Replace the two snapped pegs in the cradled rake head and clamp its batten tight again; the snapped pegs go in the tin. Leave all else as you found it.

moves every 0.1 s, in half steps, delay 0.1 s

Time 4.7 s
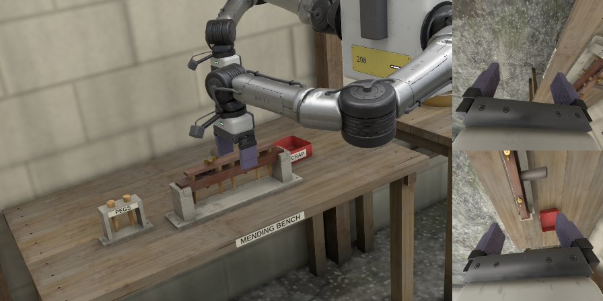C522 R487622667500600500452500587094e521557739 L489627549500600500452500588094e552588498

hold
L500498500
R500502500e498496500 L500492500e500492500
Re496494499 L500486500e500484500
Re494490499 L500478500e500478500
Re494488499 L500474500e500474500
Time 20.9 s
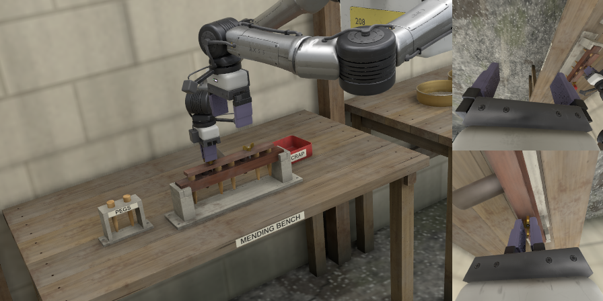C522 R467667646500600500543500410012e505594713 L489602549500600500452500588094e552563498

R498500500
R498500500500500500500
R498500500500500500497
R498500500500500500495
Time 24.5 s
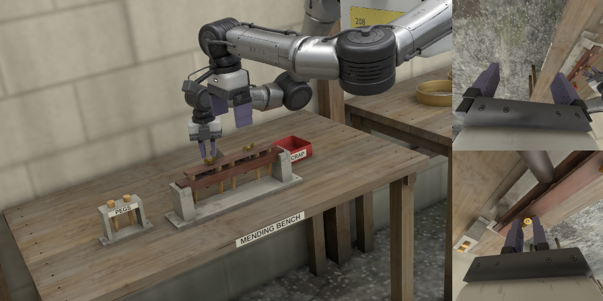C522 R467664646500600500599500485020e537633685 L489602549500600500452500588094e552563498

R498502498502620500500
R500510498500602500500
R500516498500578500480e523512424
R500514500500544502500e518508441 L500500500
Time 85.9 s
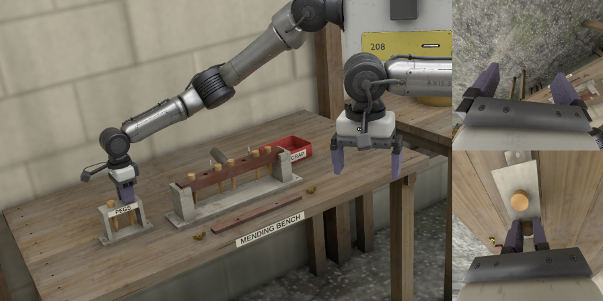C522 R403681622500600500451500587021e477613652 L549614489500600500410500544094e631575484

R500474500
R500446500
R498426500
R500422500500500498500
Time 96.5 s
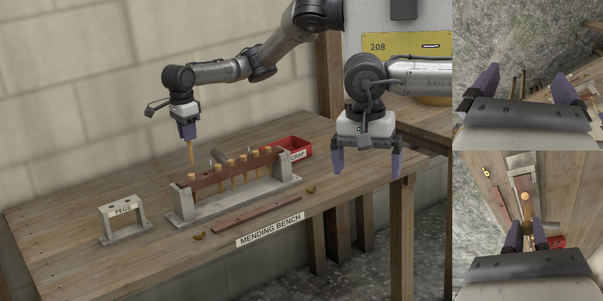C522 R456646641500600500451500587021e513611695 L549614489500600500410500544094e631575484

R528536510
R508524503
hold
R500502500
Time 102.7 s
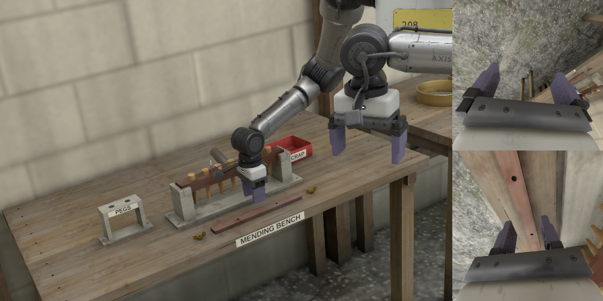C522 R497696626500600501455500590047e560617667 L546598474500600500418500557094e626559456

R500508500
hold
hold
R502514500
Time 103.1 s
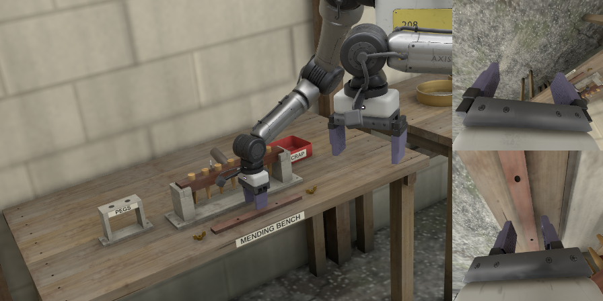C522 R497699626500600501452500587047e559618666 L546598474500600500418500557094e626559456

R502530498
R502538498498500500500
R500534498498500500460
R500524502500500500460
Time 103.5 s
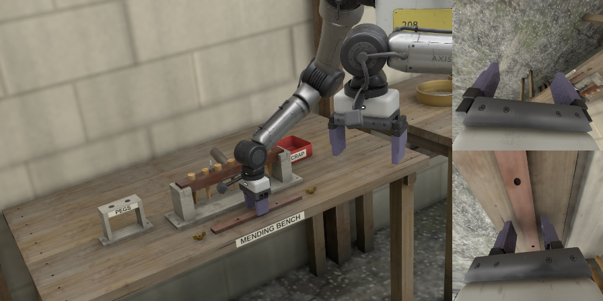C522 R498705625500600500452500587047e559619664 L546598474500600500418500557094e626559456

R500512500500500502460
hold
R500500500500500500500
R500500500500500500462
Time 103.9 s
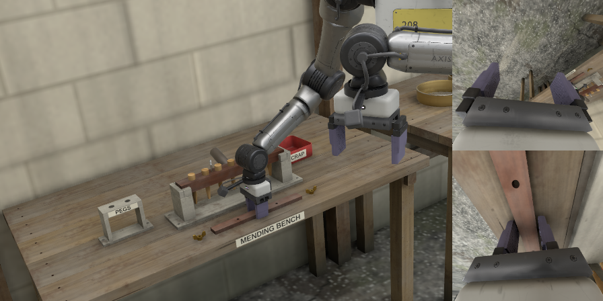C522 R498707625500600500452500588033e559620662 L546598474500600500418500557094e626559456

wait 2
R500500500
hold
R500500500500500500500
hold
R500494500
R500468500
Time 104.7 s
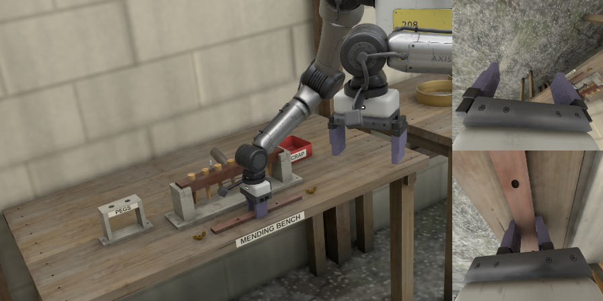C522 R498707625500600500452500587029e559620662 L546598474500600500418500557094e626559456

R497436505
R492408513
R487396522
R481396535
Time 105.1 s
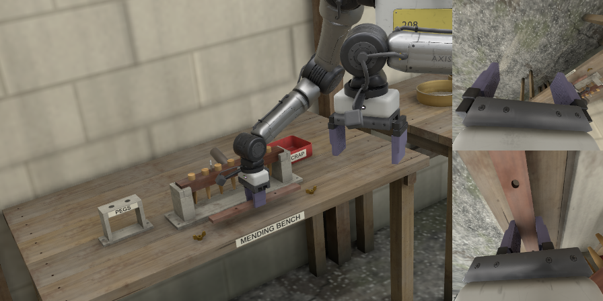C522 R497696626499600500452500587029e560616668 L546598474500600500418500557094e626559456

R473402548e494452545
R464412562e490452544
R460422572e488450540
R455432579
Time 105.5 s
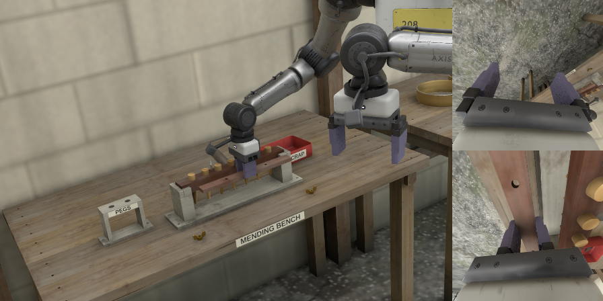C522 R492675636500600500452500588029e559606678 L546598474500600500418500557094e626559456

R455442581
R463466566
R474486546
R487498520
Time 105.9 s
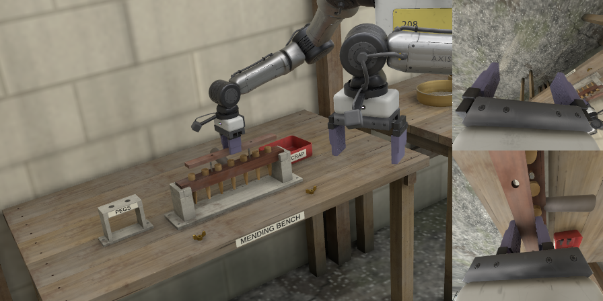C522 R483664651500600500452500587029e556597684 L546598474500600500418500557094e626559456

R495500507
hold
hold
R502512500
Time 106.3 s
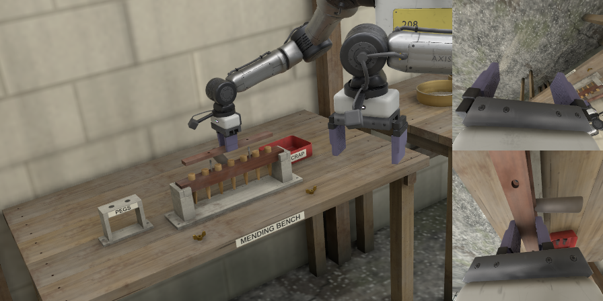C522 R482663654500600500452500587029e555596684 L546598474500600500418500557094e626559456

R502522500
R502524500
R500518500
R500510500
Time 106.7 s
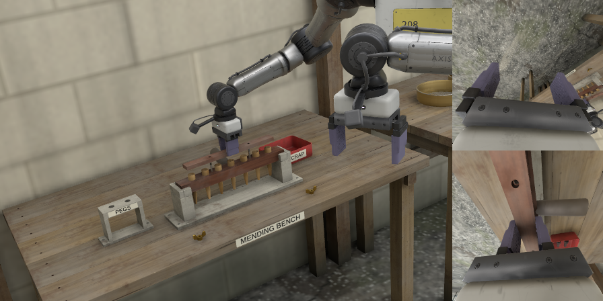C522 R482667654500600500452500587029e555598684 L546598474500600500418500557094e626559456

hold
hold
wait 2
R500508500
R500518500
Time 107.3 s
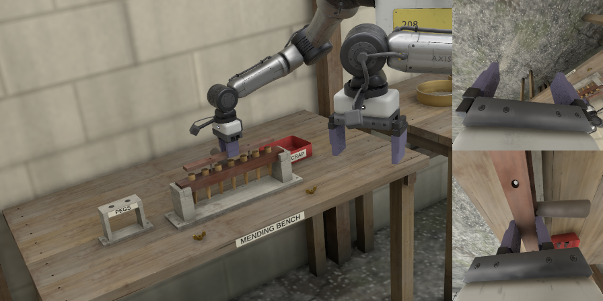C522 R482668654500600500452500587029e555598683 L546598474500600500418500557094e626559456

R500520500
R500518500500500500515
hold
R500504500
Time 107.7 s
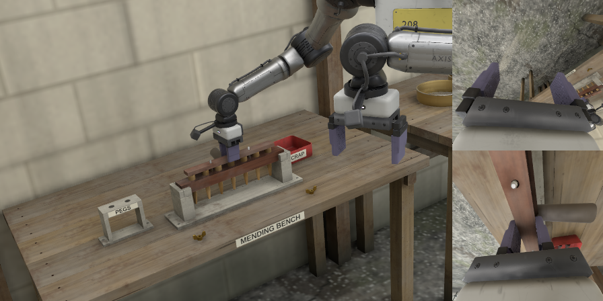C522 R482673654500600500452500588029e554600682 L546598474500600500418500557094e626559456

hold
hold
hold
hold
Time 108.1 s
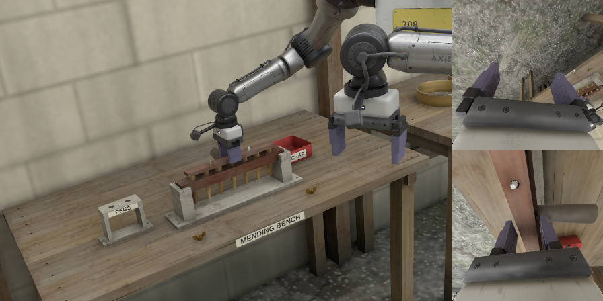C522 R482673654500600500452500588044e554600682 L546598474500600500418500557094e626559456

hold
R500470500
R497442496
R489434481
R478448461500500500482
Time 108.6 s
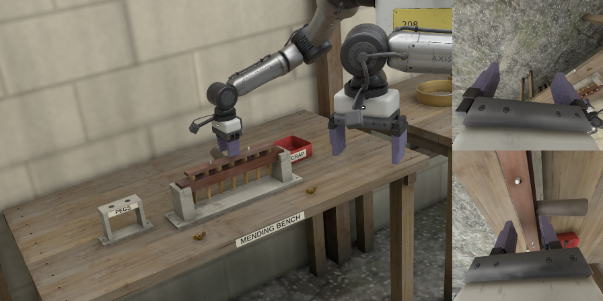C522 R482665654500600500452500588044e555598684 L546598474500600500418500557094e626559456

R466482434
R456514415
R452534406
R452536406
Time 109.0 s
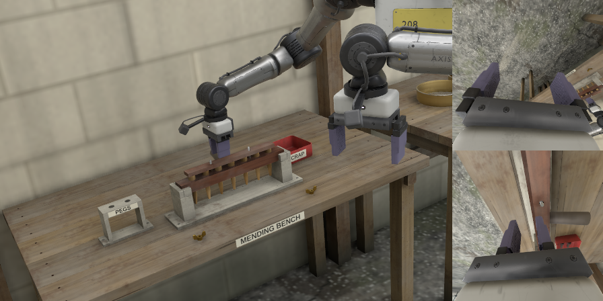C522 R474663639500600500452500587027e546599680 L546598474500600500418500557094e626559456

R453536410
R453536410
R452538408
R452538408
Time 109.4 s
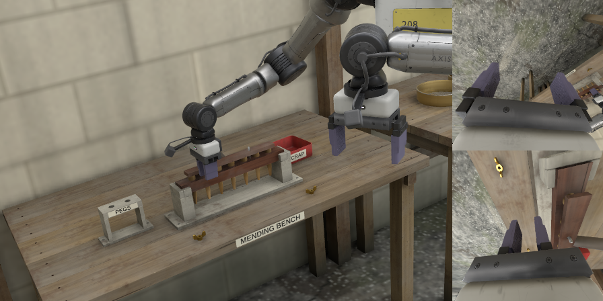C522 R464671620500600500452500587026e532607668 L546598474500600500418500557094e626559456

R455544411
R460554421
R472576443
R485590468
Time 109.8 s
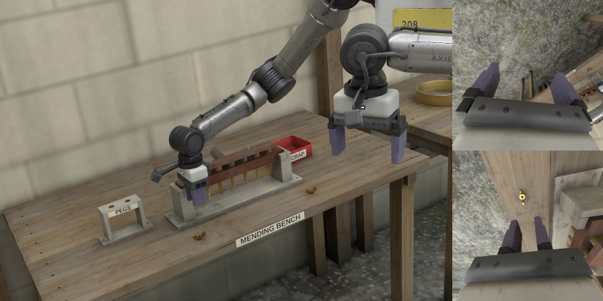C522 R455681603500600500452500587026e521613651 L546598474500600500418500557094e626559456

R496582488
R500558498
R500530502
hold
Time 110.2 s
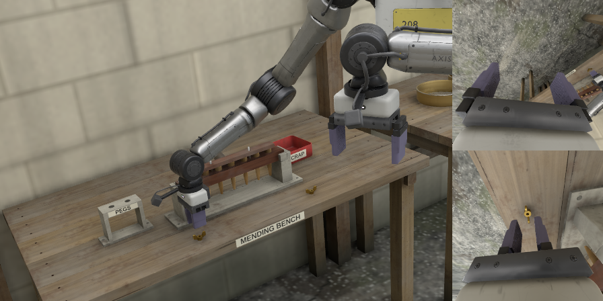C522 R454696600500600500452500587026e519618639 L546598474500600500418500557094e626559456

hold
hold
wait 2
R500516500500502500500
R500530500
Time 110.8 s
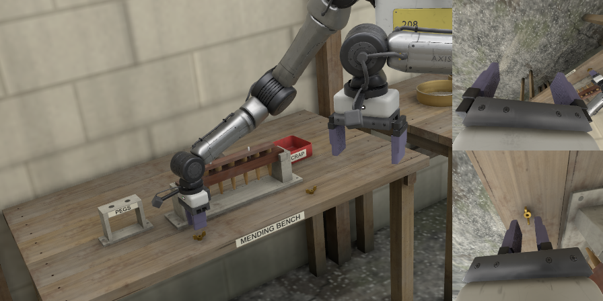C522 R454696600500600500452500587026e519619639 L546598474500600500418500557094e626559456

R502538498
R502534498500500500474
R500524500
R500512500
